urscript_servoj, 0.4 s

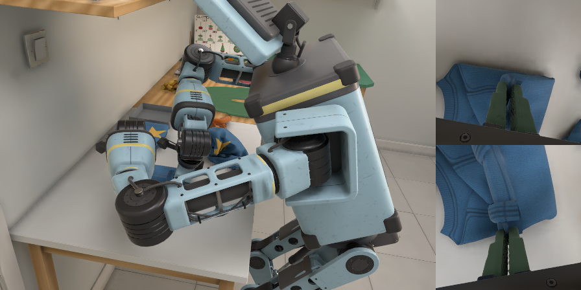R joints 130 -13 -111 99 91 -95 107, 378 36 86, 26 -42 -87, -2 -90 43, 4. L joints 103 32 -81 102 75 -66 -109, 529 39 83, 17 -41 -89, 0 -91 42, 7. Torso joints 372. Base. Camera 186 875 691, 9 -87 -49, -98 -15 9
servoj([2.2706, -0.2190, -1.9376, 1.7359, 1.5827, -1.6498, 1.8725]) # right
rq_move(245) # right
servoj([1.7922, 0.5528, -1.4155, 1.7856, 1.3138, -1.1586, -1.8968]) # left
rq_move(238) # left
set_torso([0.372])
set_base([0.000, 0.000, 0.0000])

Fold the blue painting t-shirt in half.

servoj([2.0613, -0.2735, -1.8961, 1.5907, 1.4074, -1.7531, 1.8326]) # right
rq_move(255) # right
servoj([1.7187, 0.6250, -1.4282, 1.7872, 1.2813, -1.0940, -1.9671]) # left
rq_move(239) # left
set_torso([0.370])
set_base([0.000, 0.000, -0.0001])
